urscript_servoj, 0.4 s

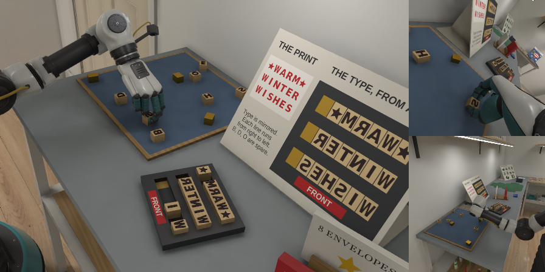R joints 35 2 75 -36 -100 76, 538 -351 35, 0 0 -100, 7 -100 0, 20, tips 15 30 125, 24 64 126, 6 65 126, -10 41 66, -22 39 60. Torso joints 312. Base. Camera 47 -1083 635, 55 58 -60, 76 -65 6
servoj([0.6191, 0.0342, 1.3022, -0.6313, -1.7539, 1.3346])
rq_move(203)
set_thumb([0.015, 0.030, 0.125])
set_index([0.024, 0.064, 0.126])
set_middle([0.006, 0.065, 0.126])
set_ring([-0.010, 0.041, 0.066])
set_little([-0.022, 0.039, 0.060])
set_torso([0.312])
set_base([0.000, 0.000, 0.0000])

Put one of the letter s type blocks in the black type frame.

rq_move(247)
set_thumb([0.016, 0.042, 0.121])
set_index([0.023, 0.057, 0.124])
set_middle([0.006, 0.060, 0.124])
set_ring([-0.010, 0.041, 0.064])
set_little([-0.021, 0.039, 0.057])
set_base([0.000, 0.000, -0.0003])
